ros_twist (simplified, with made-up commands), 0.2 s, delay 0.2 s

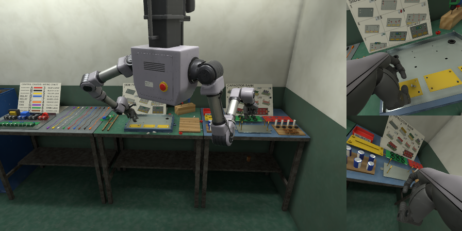R 461 -310 1007, 0 0 -100, 100 0 0, 11, tips 15 28 108, 22 65 109, 5 43 74, -11 40 66, -27 38 59. L 282 511 858, 14 -32 -94, -78 -62 10, 6, tips 15 -31 108, 22 -62 110, 5 -43 74, -11 -40 66, -27 -38 59. Base. Camera -880 -639 1599, 76 51 -40, 56 -83 -1

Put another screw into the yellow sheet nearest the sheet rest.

right_twist: {linear: {x: 0.000, y: 0.000, z: 0.000}, angular: {x: 0.00, y: 0.00, z: 0.00}}
right_gripper: {position: 0.011}
right_thumb: {thumb_x: 0.000, thumb_y: 0.000, thumb_z: 0.000}
right_index: {index_x: 0.000, index_y: 0.000, index_z: 0.000}
right_middle: {middle_x: 0.000, middle_y: 0.000, middle_z: 0.000}
right_ring: {ring_x: 0.000, ring_y: 0.000, ring_z: 0.000}
right_little: {little_x: 0.000, little_y: 0.000, little_z: 0.000}
left_twist: {linear: {x: 0.000, y: 0.000, z: 0.000}, angular: {x: 0.00, y: 0.00, z: 0.00}}
left_gripper: {position: 0.007}
left_thumb: {thumb_x: 0.000, thumb_y: 0.000, thumb_z: 0.000}
left_index: {index_x: 0.000, index_y: 0.000, index_z: 0.000}
left_middle: {middle_x: 0.000, middle_y: 0.000, middle_z: 0.000}
left_ring: {ring_x: 0.000, ring_y: 0.000, ring_z: 0.000}
left_little: {little_x: 0.000, little_y: 0.000, little_z: 0.000}
cmd_vel: {linear: {x: -0.086, y: 0.156}, angular: {z: 0.00}}
